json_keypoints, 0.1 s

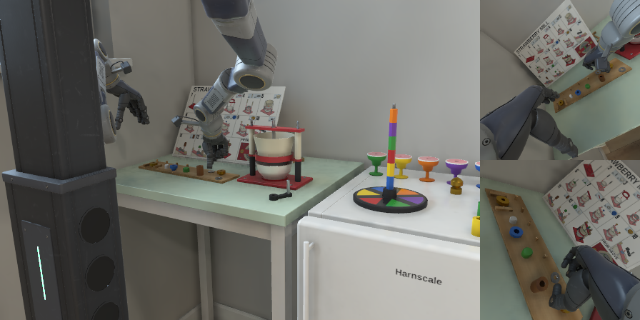R 551 171 873, 2 1 -100, 87 49 2, 21, tips 17 22 106, 17 72 108, 6 44 75, -10 40 66, -21 39 59. L 383 340 1034, 0 0 -100, -100 0 0, 96, tips 15 12 123, 21 -106 124, 4 -106 125, -13 -107 122, -28 -104 102. Base. Camera -564 -655 1218, 82 53 -23, 53 -85 -3
{"right": {"points": [548.7, 170.0, 993.4, 532.8, 160.9, 873.1, 568.6, 181.0, 873.8], "thumb": [16.7, 21.8, 106.4], "index": [16.8, 72.1, 107.7], "middle": [6.1, 43.6, 74.5], "ring": [-9.8, 40.3, 65.7], "little": [-21.4, 39.2, 59.3]}, "left": {"points": [382.7, 340.3, 1153.9, 324.7, 340.4, 1033.9, 440.7, 340.5, 1033.9], "thumb": [15.0, 12.0, 123.1], "index": [21.1, -105.7, 124.2], "middle": [4.0, -106.2, 125.3], "ring": [-12.5, -106.9, 121.5], "little": [-28.1, -104.4, 102.2]}, "base": [0.0, 0.0, 0.000]}

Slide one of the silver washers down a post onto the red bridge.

{"right": {"points": [549.3, 169.0, 990.5, 533.3, 159.7, 870.1, 569.2, 179.9, 870.9], "thumb": [16.8, 21.6, 106.4], "index": [16.8, 72.3, 107.8], "middle": [6.1, 43.6, 74.6], "ring": [-9.8, 40.4, 66.4], "little": [-21.5, 39.4, 59.6]}, "left": {"points": [382.7, 340.2, 1153.9, 324.7, 340.5, 1033.9, 440.7, 340.5, 1033.9]}, "base": [0.1, 0.0, 0.000]}
